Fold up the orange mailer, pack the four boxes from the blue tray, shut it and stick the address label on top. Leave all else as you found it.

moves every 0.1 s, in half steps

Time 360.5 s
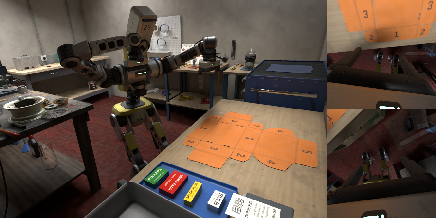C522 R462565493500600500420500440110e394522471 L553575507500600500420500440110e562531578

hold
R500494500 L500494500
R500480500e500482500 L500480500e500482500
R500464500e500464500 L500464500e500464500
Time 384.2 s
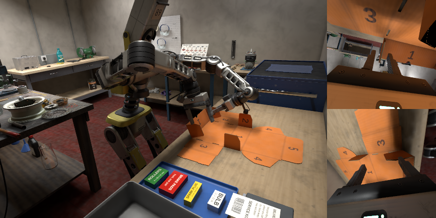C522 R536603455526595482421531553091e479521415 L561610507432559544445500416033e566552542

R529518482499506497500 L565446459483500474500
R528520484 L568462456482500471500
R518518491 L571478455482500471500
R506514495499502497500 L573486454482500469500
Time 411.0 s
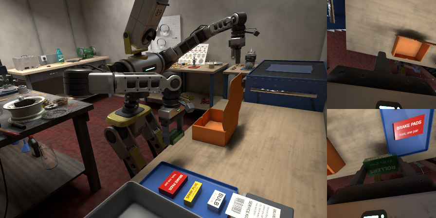C522 R501598417500600499443499418083e433534395 L594551522505600497446500416000e557514584

R562498590503496499500
R564498591e598476522
R564498591500498500500e602478530
R564496589500498500500e601486538
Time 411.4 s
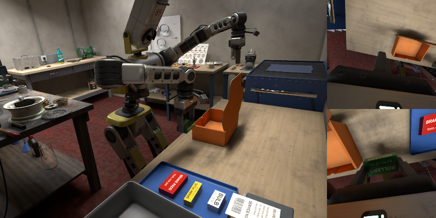C522 R517597439499600500445499416083e455529399 L594550522505600497446500416000e557514584

R564498589e597492545
R564498589501498498500
R564496589
R564496589501498498500
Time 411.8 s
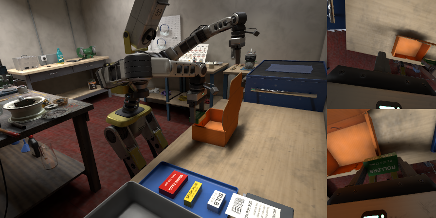C522 R531597458500600500446500416083e476528410 L594551522505600497446500416000e557514585

R565500587
R557520579500498500500
R545542564e557522560
R523568534e534532533
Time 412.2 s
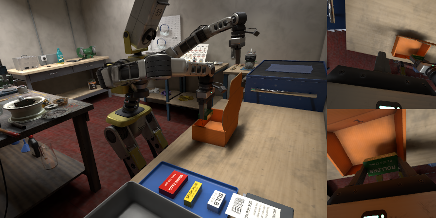C522 R543603474500600500447499415083e491531424 L594551522505600497446500416000e557514585

R506584508e514538509
R495590496
R491582495
R492562498
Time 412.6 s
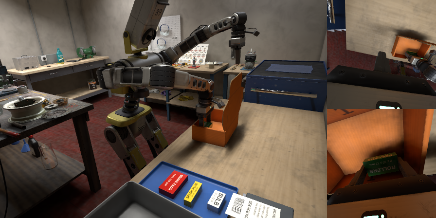C522 R541622473500600500447500415083e494541425 L594551522505600497446500416000e557514585

R497538497
R501518498
R500506500500500500510
R500502500500500500509
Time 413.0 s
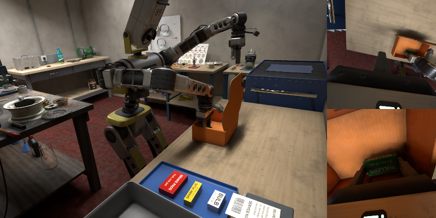C522 R541625473500600500447500415093e495544425 L594551522504600497446500416000e557514585

hold
hold
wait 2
R500454500
R500408500
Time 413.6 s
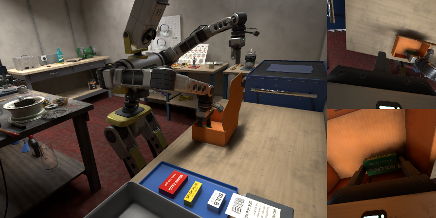C522 R541625473500600500447500415092e494542425 L594551522504600497446500416000e557514585

R499390497
R495398488
R486426456500500500500
R476456421499500497500
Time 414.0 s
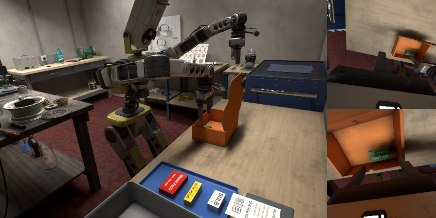C522 R541602471500600500447500415092e489531420 L594551522504600497446500416000e557514585

R470480401e434484437
R469492396499502497500e430490441
R469498396
R472498395496500499497
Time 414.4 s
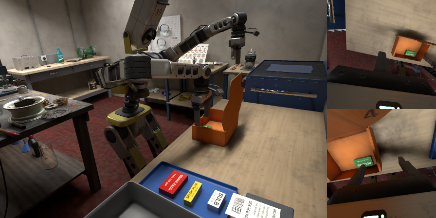C522 R533598447503600499446501416092e474529408 L594551522504600497446499416000e557514585

R476498394496500499497
R483498394497502497500
R492500391497502495500
R496502390497502497495e456508480
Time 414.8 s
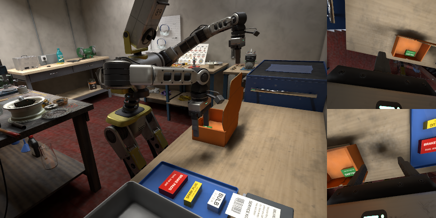C522 R529598424505600497446500416089e460531400 L594551522504600497446500416000e557514585

R502502392497502497500e466504487
R506502393497502497497
R507502391497502495500
R505502390497502495496
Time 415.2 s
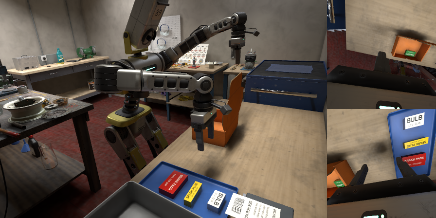C522 R529598404507600496445500417081e454534398 L594551522504600497446500416000e557514584

R505504390495500496500
R506510393495500496500
R504524399497502497500
R502542404497502497497
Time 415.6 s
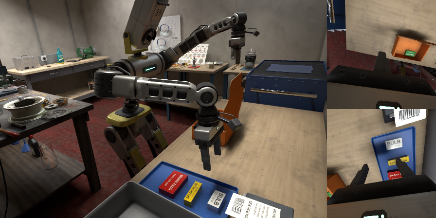C522 R530600380510599493444500417077e454538397 L594551522505600497446500416000e557514584

R502564419
R500576439499500497500
R499552468
R501518490
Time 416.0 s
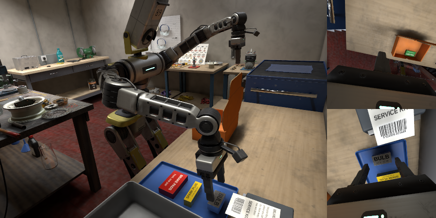C522 R529614364511599493444500417074e459546398 L594551522505600497446500416000e557514584

hold
hold
hold
hold
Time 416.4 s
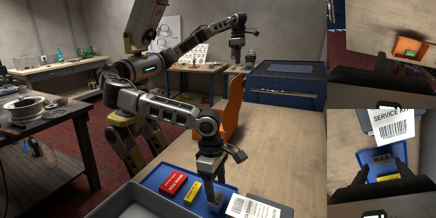C522 R530614364512599492444500417074e459546398 L594551522504600497446500416000e557514584

R503526499
R506550495
R503552497
R503534499
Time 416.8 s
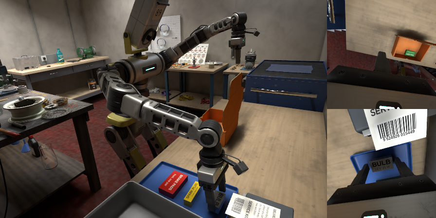C522 R530622363511599492444500417074e461550399 L594551522504600497446500416000e557514584

R500520500
R500510500
hold
hold
R500500500500500500485
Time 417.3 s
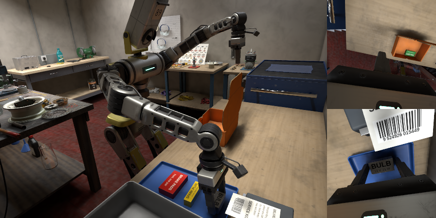C522 R530624363512599492444500417074e462551399 L594551522504600497446500416000e557514584

hold
hold
hold
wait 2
R501456509e491468495
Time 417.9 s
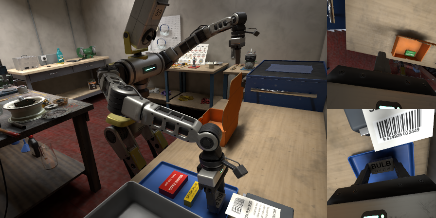C522 R530624363512599492444500417061e462551399 L594551522504600497446500416000e557514584

R504412520
R508398536
R511412554
R509428572
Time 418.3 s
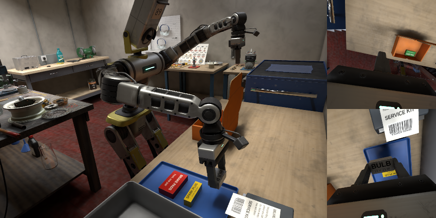C522 R532605371512599492444500417061e458540398 L594551522504600497446500416000e557513585

R504446589500498500500
R496470599
R493488605
R490496606502498501500e495480503
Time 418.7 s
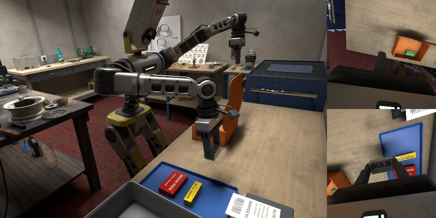C522 R532598391512599492444500417061e454535397 L594551522504600497446500416000e557513585

R490498608
R490500608
R491500608500498500500
R498500608
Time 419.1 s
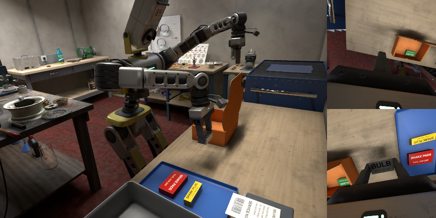C522 R530597415512599492445500416061e455531399 L594550522504600497446500416000e557514584

R507498607
R522498603502498501500
R538498600e574486540
R553500592
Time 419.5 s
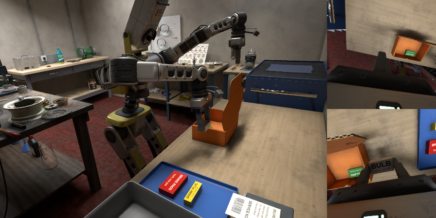C522 R535597437512599492446500416061e468529404 L594550522505600497446500416000e557514584

R566498585
R571498581
R571502576
R563520566
